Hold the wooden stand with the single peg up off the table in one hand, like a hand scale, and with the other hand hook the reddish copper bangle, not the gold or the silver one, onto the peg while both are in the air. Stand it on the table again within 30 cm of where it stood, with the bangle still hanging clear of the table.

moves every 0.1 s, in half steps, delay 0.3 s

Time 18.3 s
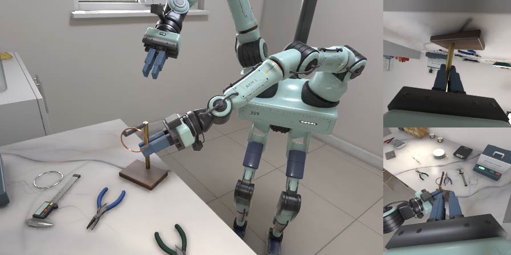C528 R474553423475563427403488522014e528485522 L471596399414539468535500406011e582545453

hold
hold
L502500500
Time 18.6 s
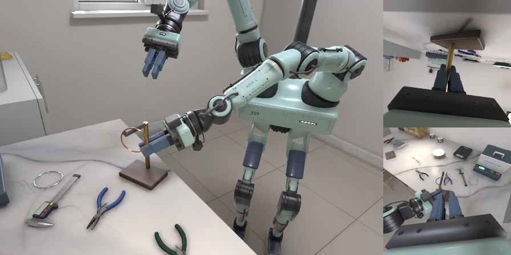C528 R474553423475563427403488522014e528485522 L471596399414539468535500406031e582545453

L509496506
L520490509
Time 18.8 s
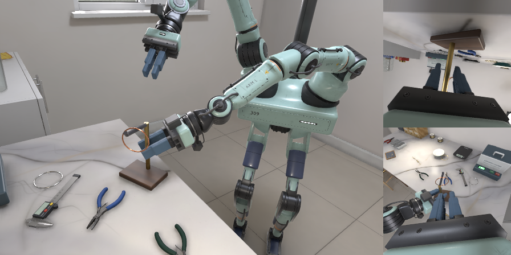C528 R474553423475563427403488522014e528485522 L471596399414539468535500406032e582545453

L543480519
L568470524
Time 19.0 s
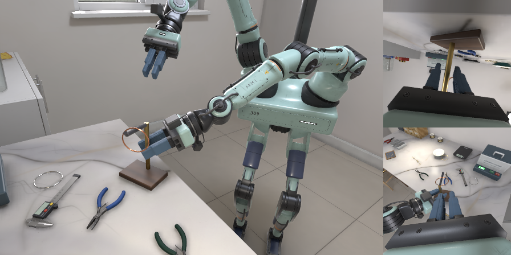C528 R474553423475563427403488522014e528485522 L471596399414539468535500406032e582544453

L586460528
L592458526
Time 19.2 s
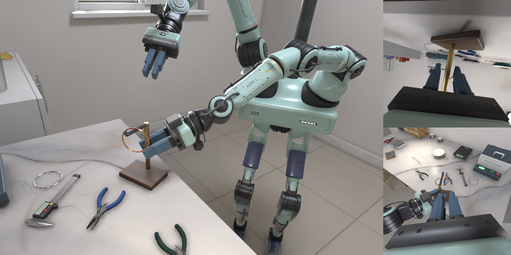C528 R474553423475563427403488522014e528485522 L472596399414539468535500406032e581542454

L579464522
L557474519
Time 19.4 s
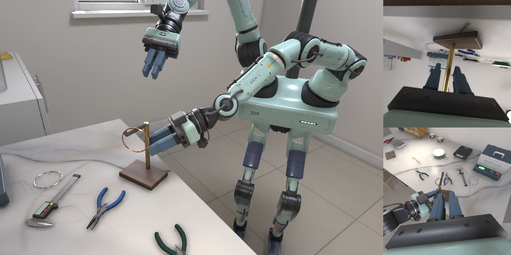C528 R474553423475563427403488522014e528485522 L478593402414539468534500406032e583530458

L534486513
hold
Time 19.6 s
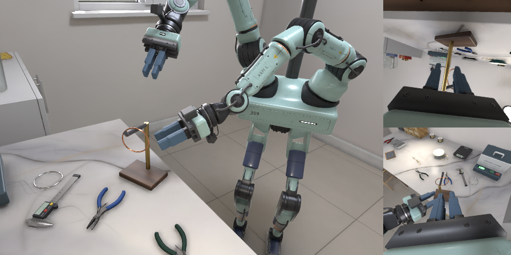C528 R474553423475563427403488522014e528485522 L485590404414539468535500406032e585522460

hold
hold
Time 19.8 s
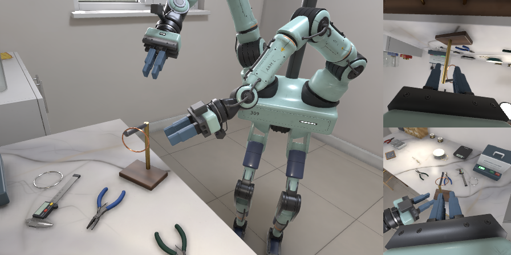C528 R474553423475563427403488522014e528485522 L489588405414539468535500406032e587518461

hold
hold
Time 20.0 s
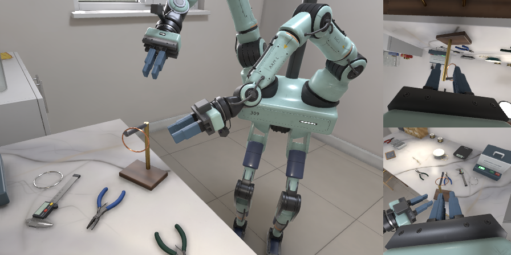C528 R474553423475563427403488522014e528485522 L491587406414539468535500406032e587518461

L500500500
hold
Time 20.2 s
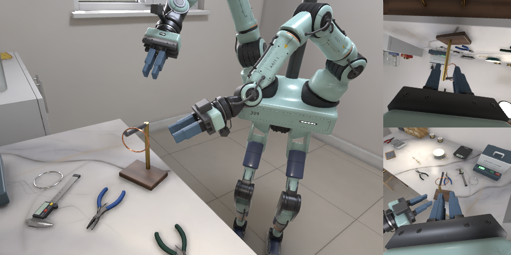C528 R474553423475563427403488522014e528485522 L491587406414539468535500406032e587518461

hold
hold
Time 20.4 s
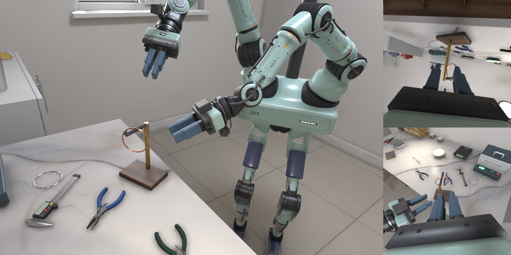C528 R474553423475563427403488522014e528485522 L491587406414539468535500406032e587518461

hold
hold
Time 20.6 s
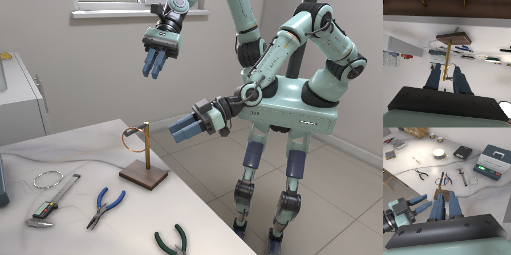C528 R474553423475563427403488522014e528485522 L491587406414539468535500406032e587517461

hold
hold
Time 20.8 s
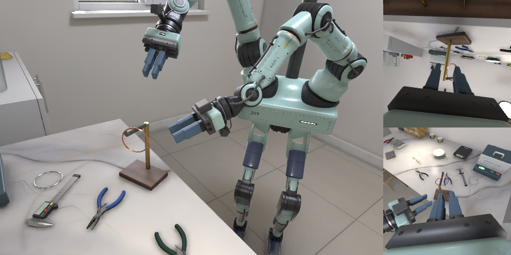C528 R474553423475563427403488522014e528485522 L491587406414539468535500406032e587517461

done
